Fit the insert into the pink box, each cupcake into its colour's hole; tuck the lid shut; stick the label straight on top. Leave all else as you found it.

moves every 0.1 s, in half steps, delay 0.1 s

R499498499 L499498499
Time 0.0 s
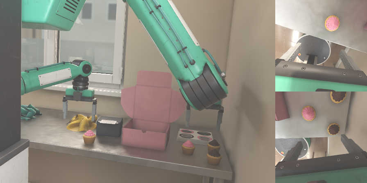C507 R570564495500600500600500493110e542513406 L441570511499600500600501494110e378530445

E510499
E536495
E568491
E595487
E604486
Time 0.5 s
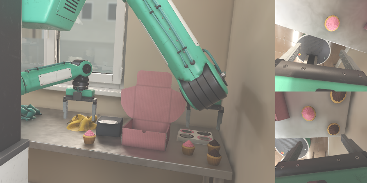C507 R570565495500600500600500493110e542513406 L441570511499600499600501494110e378530445

E591488
E561492
hold
hold
hold
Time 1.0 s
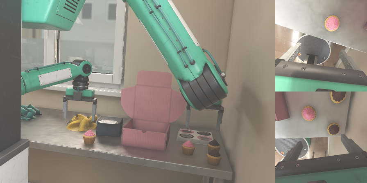C507 R570565495500600500600500493110e542513406 L441570511499600499600501494110e378530445

hold
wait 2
R498496499
R498488499e501490502 L498490499e501490502
R498474499e501478502 L498476499e501478502
R497466497e501470502 L498468499e502468501
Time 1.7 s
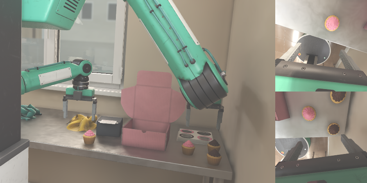C507 R570562495500600500600500493110e542511406 L441568511499600499600501494110e378528445

R497472497e501474502 L497474497e502474499
Le502486501
hold
hold
hold
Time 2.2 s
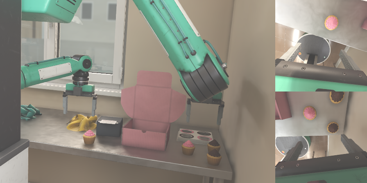C507 R570559495500600500600500493110e542508406 L441565510499600499600501494110e378525445

hold
hold
Le488500516
Le482500524
hold
hold
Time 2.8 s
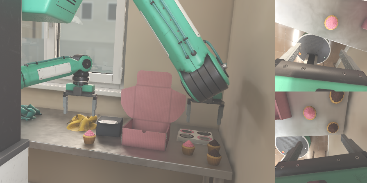C507 R570559495500600500600500493110e542508406 L441564511499600500600501493110e375525448

hold
hold
R498498499 B500500499
R494498502 B501500497
R489498505500498500500 B503500495
R486498508500496500500 B504499493
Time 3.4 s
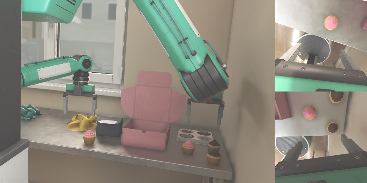C507 R570559495500600500600500493110e542508406 L442564511499600499600501493110e375525448

R482498511500494500500 B505499490
R481498512 B506499488
R479496513502494499500 B507499485
R474496516502494499500 B508499484
R471498520500492500500 B509499482
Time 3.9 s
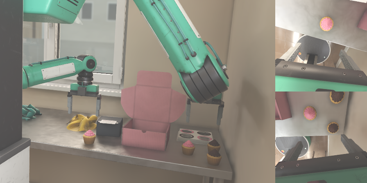C507 R570559495500600501600500494110e542509406 L447564513499600499599501489110e378525454

R469498521500492500500 B510498480
R467498522500492500500 B511498478
R466498523500492500500 B511498478
R464498524500490500500 B511498477
R460496525500490500500 B512498476
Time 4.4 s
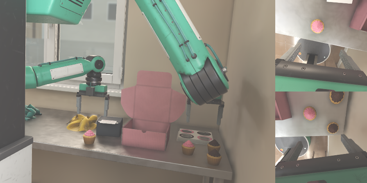C507 R570559496500600500600500493110e542510407 L456565516499600500598501481110e383525462

R460496523500490500500 B512498475
R460498524500490500500 B512498475
R463498526500490500500 B512498476
R463496525500490500500 B512498476
R464496525500490500500 B512498476
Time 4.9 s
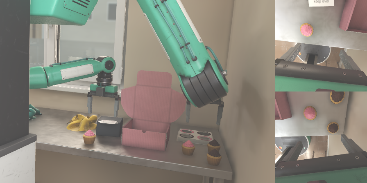C507 R570559495500600500600500493110e542512407 L466564518499600500596501474110e389525470

R465498523502490499500 B511498477
R466498521502492499500 B511499478
R467498519500492500500 B510499480
R469496518500492500500 B510499481
R474496519500494500500 L497498499 B509498483
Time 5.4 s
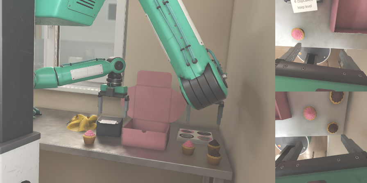C507 R570559495501600500600499494110e542514407 L477564520499600500594501465110e396525479

R476498515500494500500 B508498484
R478498514500494500500 B506499486
R481498511 B505500488
R481496508500496500500 B504500491
R487496506 B504499494
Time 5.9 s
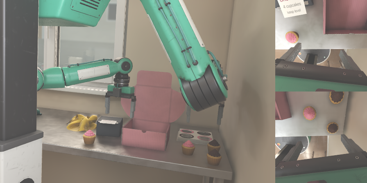C507 R570559495501600500600499493110e542514407 L484564520499600500592501460110e401525483

R493498505 B502499496
hold
R497498500
hold
hold
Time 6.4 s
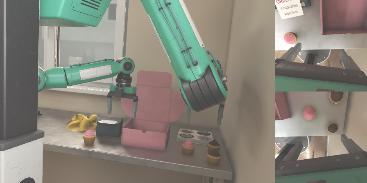C507 R570559495500600500600500493110e542515407 L485564520499600500591501459110e401525484

hold
hold
hold
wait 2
R498498501
R507498513504502499500e493506515
